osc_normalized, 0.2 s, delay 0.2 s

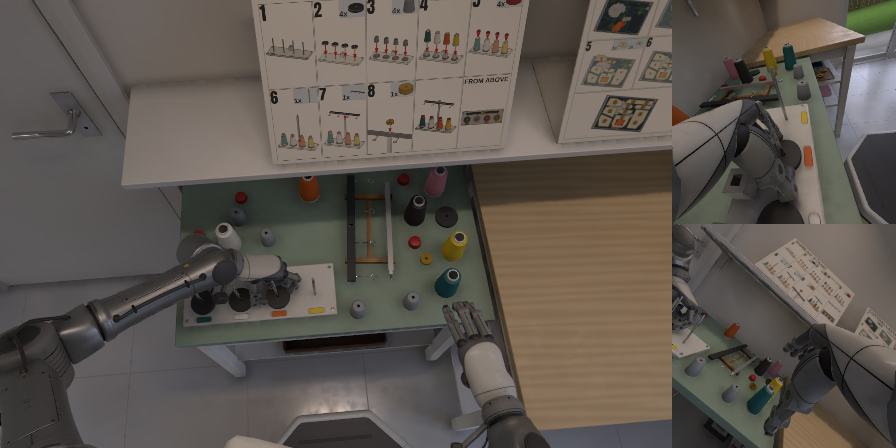R 319 -239 947, 54 0 -84, 83 15 54, 104, tips 9 -10 133, 25 112 135, 7 113 135, -11 113 131. L 486 103 757, -32 -12 -94, -35 94 0, 29, tips 14 -19 123, 16 -81 125, 7 -48 67, -11 -46 60. Base. Camera 151 -5 1884, 41 -3 -91, -8 -100 0

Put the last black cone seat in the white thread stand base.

[0.000, 0.000, 0.000, 0.000, 0.000, 0.000, -1.00, 0.000, 0.000, 0.000, 0.000, 0.000, 0.000, 0.000, 0.000, 0.000, 0.000, 0.000, 0.000, 0.000, 0.000, 0.000, 0.000, 0.000, 0.000, 0.29, -0.001, 0.029, 0.019, 0.000, -0.031, 0.019, 0.000, 0.006, 0.032, 0.000, 0.006, 0.038, 0.000, 0.000, 0.000]
